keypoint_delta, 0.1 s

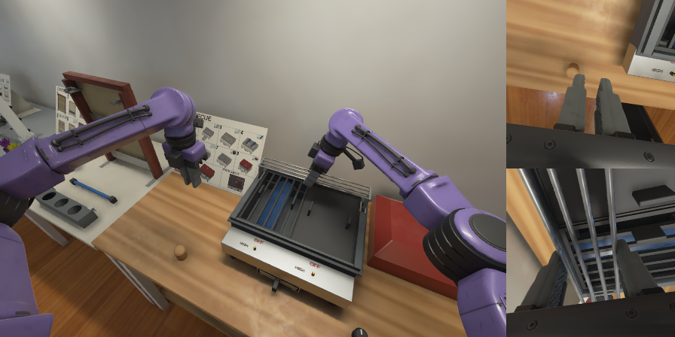R 190 474 508, -24 97 11, -43 0 -90, 55. L -166 406 419, 1 100 -1, 91 -1 -42, 16. Base. Camera 1443, 0 65 76, 100 0 0

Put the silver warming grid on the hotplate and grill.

R499500499496500491505501509 L500500500 B500500500
